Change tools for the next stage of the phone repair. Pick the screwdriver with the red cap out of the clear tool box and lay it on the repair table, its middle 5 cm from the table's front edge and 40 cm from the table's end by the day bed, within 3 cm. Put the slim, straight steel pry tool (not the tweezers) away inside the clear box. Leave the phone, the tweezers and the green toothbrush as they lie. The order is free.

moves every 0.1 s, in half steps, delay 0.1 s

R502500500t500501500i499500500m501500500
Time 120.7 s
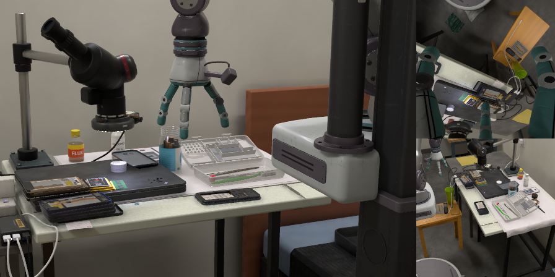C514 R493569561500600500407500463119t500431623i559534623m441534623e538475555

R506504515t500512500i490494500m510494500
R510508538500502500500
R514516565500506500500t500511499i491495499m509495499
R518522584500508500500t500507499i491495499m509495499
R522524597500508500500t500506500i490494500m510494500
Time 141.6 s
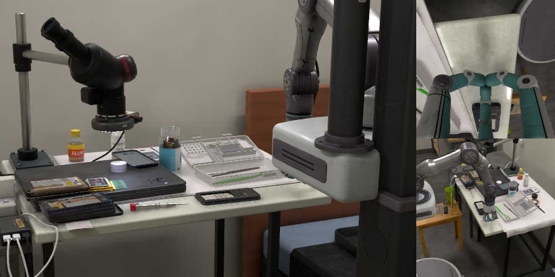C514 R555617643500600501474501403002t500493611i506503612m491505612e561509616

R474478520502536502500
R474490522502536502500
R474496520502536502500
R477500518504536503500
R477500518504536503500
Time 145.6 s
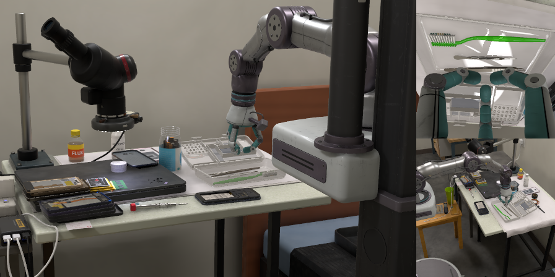C514 R523609669496599509400496498014t500486611i512507611m488507611e546528616

hold
hold
R506472491t500488502i511506501m490506500
R509446481t500481503i521512507m479512507
R518438463t500477509i530517512m474515511
R525444445t500469510i534519510m469518510
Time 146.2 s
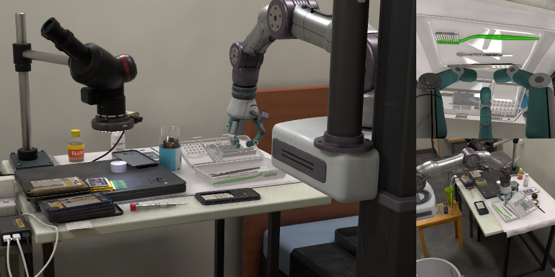C514 R524604668496599510400496498032t500477613i520511613m480511613e547521615

R531452438t500465508i530517505m469518505
R529460438t500474504i520511501
R525468447t500483500
R521476459
R514486478
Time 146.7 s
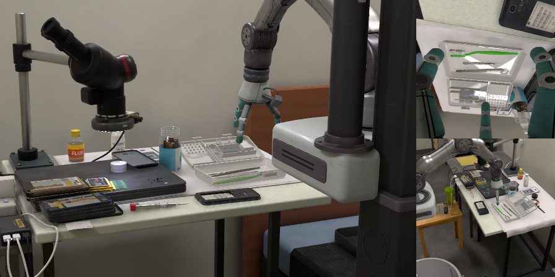C514 R530592653496599510400496498119t500435624i559534623m441534623e550499607

R505494493
hold
hold
hold
hold
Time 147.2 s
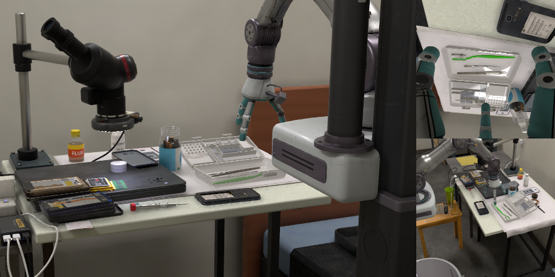C514 R531591651496599509400496498119t500431623i560534624m440534623e551496605

hold
hold
hold
hold
hold
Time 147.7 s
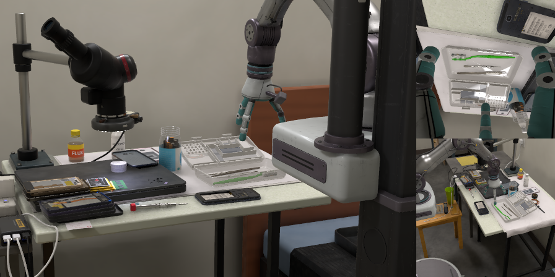C514 R531591651496599509400496498119t500431623i560534624m440534623e551497605

hold
hold
hold
hold
hold
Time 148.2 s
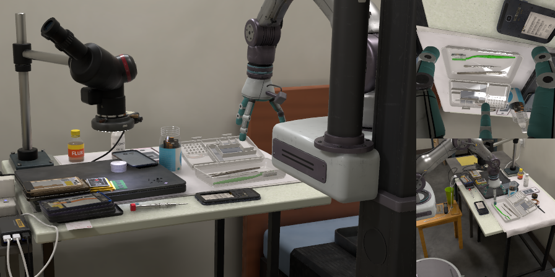C514 R531591651496599509400496498119t500431623i560534624m440534623e551497605

done
